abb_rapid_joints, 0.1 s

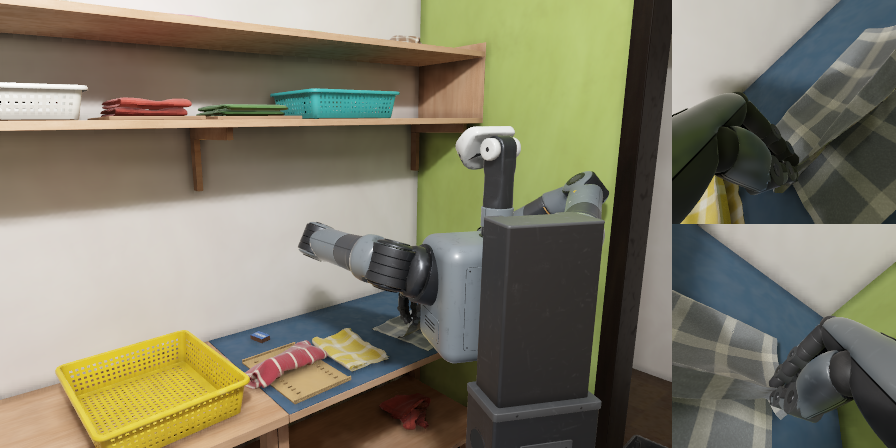R joints 106 65 -123 99 -112 23 -120, 604 -161 76, 9 2 -100, 96 27 9, 0, tips 16 37 124, 24 51 125, 6 50 125, -13 48 121. L joints 83 46 -100 131 39 -94 130, 471 29 72, 8 3 -100, -94 -34 -8, 0, tips 15 -37 125, 24 -50 125, 6 -49 125, -13 -47 121. Torso joints 607. Base. Camera -868 504 663, 96 -17 -20, -18 -98 -2
T_ROB_R: MoveAbsJ [106.0,65.4,-122.6,99.2,-112.3,23.2,-120.2], vmax, fine, tool0;
T_ROB_R: g_MoveTo 0.0;
T_ROB_R: Set_thumb [15.8,36.8,123.7];
T_ROB_R: Set_index [23.8,50.5,124.8];
T_ROB_R: Set_middle [5.6,50.2,124.7];
T_ROB_R: Set_ring [-12.6,47.8,121.1];
T_ROB_L: MoveAbsJ [82.7,45.9,-99.6,130.8,38.9,-93.9,129.8], vmax, fine, tool0;
T_ROB_L: g_MoveTo 0.0;
T_ROB_L: Set_thumb [15.2,-37.1,124.5];
T_ROB_L: Set_index [23.7,-49.7,124.7];
T_ROB_L: Set_middle [5.6,-48.7,124.5];
T_ROB_L: Set_ring [-12.6,-47.5,120.9];
Set_torso [606.8];
Set_base [0.0,0.0,0.0];

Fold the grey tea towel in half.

T_ROB_R: MoveAbsJ [106.0,65.8,-122.9,99.3,-112.1,22.6,-121.0], vmax, fine, tool0;
T_ROB_R: Set_thumb [19.1,56.4,116.6];
T_ROB_R: Set_index [22.7,37.1,119.3];
T_ROB_R: Set_middle [5.6,44.7,121.9];
T_ROB_R: Set_ring [-13.1,48.5,121.1];
T_ROB_L: MoveAbsJ [82.6,45.7,-99.7,130.9,38.8,-94.1,130.1], vmax, fine, tool0;
T_ROB_L: g_MoveTo 0.1;
T_ROB_L: Set_thumb [19.4,-58.9,116.5];
T_ROB_L: Set_index [22.8,-36.9,119.4];
T_ROB_L: Set_middle [5.6,-42.6,121.8];
T_ROB_L: Set_ring [-12.2,-47.1,120.7];
Set_base [0.1,0.0,0.0];
